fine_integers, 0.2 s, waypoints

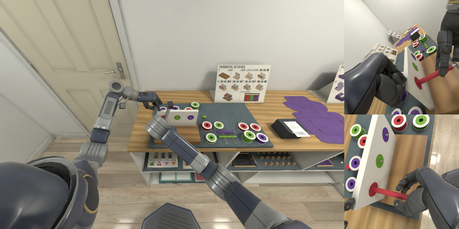R 480 162 129, 52 59 -62, 20 -79 -59, 19, tips 15 29 124, 24 64 126, 6 64 126, -10 40 66, -21 39 59. L 557 215 185, 16 -41 -90, -30 85 -44, 0, tips 21 -44 80, 17 -51 125, 6 -44 74, -10 -40 66, -22 -39 60. Base. Head 14 45. Camera 108 21 629, 68 17 -71, 25 -97 0
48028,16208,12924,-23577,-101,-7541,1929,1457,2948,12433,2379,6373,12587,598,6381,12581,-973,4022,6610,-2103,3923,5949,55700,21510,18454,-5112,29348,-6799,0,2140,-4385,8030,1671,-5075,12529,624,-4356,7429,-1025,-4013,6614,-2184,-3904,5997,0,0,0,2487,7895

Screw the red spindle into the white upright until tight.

48254,16248,12851,-23512,-70,-7507,872,1457,3448,12433,2379,5673,12487,599,5781,12481,-979,4018,6619,-2077,3927,5957,55771,21379,17037,-5145,29524,-6540,0,2127,-4444,8081,1575,-5239,12519,605,-4335,7442,-1029,-4015,6601,-2175,-3904,5992,1,-3,-10,2481,7896
